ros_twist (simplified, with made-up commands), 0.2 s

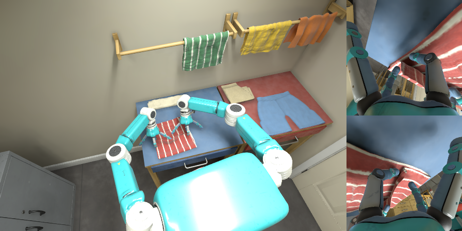R 469 -77 829, -43 6 -90, -88 18 44, 32, tips 0 -24 123, 96 0 108, 0 22 123, -94 0 110. L 467 135 827, -44 4 -90, 88 -18 -44, 33, tips 0 24 123, 97 0 108, 0 -22 124, -95 0 110. Base. Camera -52 158 1868, 54 -16 -83, -34 -94 -5

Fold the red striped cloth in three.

right_twist: {linear: {x: 0.003, y: 0.000, z: 0.000}, angular: {x: 0.00, y: -0.02, z: 0.00}}
right_gripper: {position: 0.038}
right_thumb: {thumb_x: 0.000, thumb_y: 0.049, thumb_z: 0.001}
right_index: {index_x: 0.000, index_y: 0.000, index_z: 0.000}
right_middle: {middle_x: 0.000, middle_y: -0.021, middle_z: -0.003}
right_ring: {ring_x: 0.000, ring_y: 0.000, ring_z: 0.000}
left_twist: {linear: {x: 0.005, y: 0.000, z: 0.002}, angular: {x: 0.01, y: -0.04, z: 0.00}}
left_gripper: {position: 0.038}
left_thumb: {thumb_x: 0.000, thumb_y: -0.053, thumb_z: -0.002}
left_index: {index_x: 0.000, index_y: 0.000, index_z: 0.000}
left_middle: {middle_x: 0.000, middle_y: 0.018, middle_z: -0.004}
left_ring: {ring_x: 0.000, ring_y: 0.000, ring_z: 0.000}
cmd_vel: {linear: {x: 0.000, y: 0.000}, angular: {z: 0.00}}
